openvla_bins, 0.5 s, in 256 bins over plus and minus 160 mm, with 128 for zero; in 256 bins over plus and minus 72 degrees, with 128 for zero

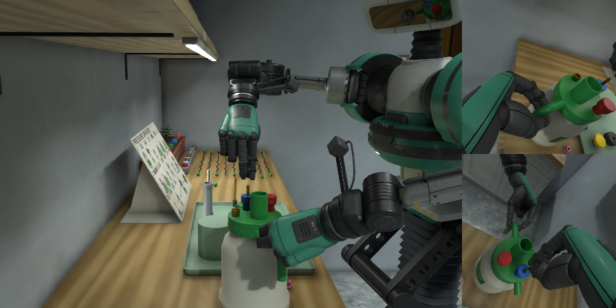R 34 37 834, 0 98 21, -10 21 -97, 0, tips 16 41 123, 24 50 126, 6 49 125, -10 42 60, -21 40 55. L 86 150 737, -9 40 91, 96 -21 18, 10, tips 17 -34 124, 25 -60 125, 10 -59 125, -10 -43 56, -22 -42 51. Base. Camera 474, 1 -98 -20

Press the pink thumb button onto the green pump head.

129 138 130 128 128 128 0 128 128 128 128 128 128 128 128 128 128 128 128 128 128 128 128 128 128 128 128 128 0 128 128 128 128 128 128 128 128 128 128 128 128 128 128 128 128 128 128
